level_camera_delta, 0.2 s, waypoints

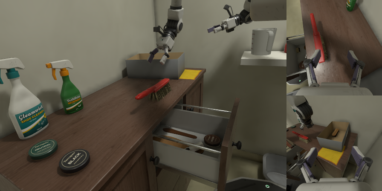R 399 94 1135, -96 29 0, 1 4 100, 96. L 42 189 876, -53 71 -47, -66 1 75, 78. Camera 1153, -4 38 92, 100 10 0

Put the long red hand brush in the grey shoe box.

R500500500500500500500 L502509441501479499500
